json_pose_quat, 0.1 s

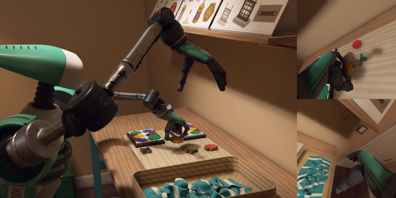R 585 -76 388, 0 0 -100, 100 0 0, 96, tips 15 -12 123, 21 106 124, 4 106 125, -13 107 122, -28 104 102. L 499 423 58, 1 -1 -100, -80 -60 0, 27, tips 16 -18 107, 17 -75 108, 7 -45 62, -10 -42 56, -22 -42 51. Base. Camera 534 -1268 636, -8 97 -23, 100 7 -6
{"right": {"position": [0.585, -0.076, 0.388], "rotation": [0.001, -0.707, -0.708, 0.001], "gripper": 0.096, "thumb": [0.015, -0.012, 0.123], "index": [0.021, 0.106, 0.124], "middle": [0.004, 0.106, 0.125], "ring": [-0.013, 0.107, 0.122], "little": [-0.028, 0.104, 0.102]}, "left": {"position": [0.499, 0.423, 0.058], "rotation": [0.003, 0.894, -0.448, 0.006], "gripper": 0.027, "thumb": [0.016, -0.018, 0.107], "index": [0.017, -0.075, 0.108], "middle": [0.007, -0.045, 0.062], "ring": [-0.010, -0.042, 0.056], "little": [-0.022, -0.042, 0.051]}, "base": [0.000, 0.000, 0.000]}

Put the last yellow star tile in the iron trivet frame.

{"left": {"position": [0.468, 0.467, 0.057], "rotation": [0.000, 0.900, -0.437, 0.001], "gripper": 0.011, "thumb": [0.016, -0.024, 0.106], "index": [0.018, -0.067, 0.105], "middle": [0.007, -0.044, 0.063], "little": [-0.021, -0.041, 0.052]}}
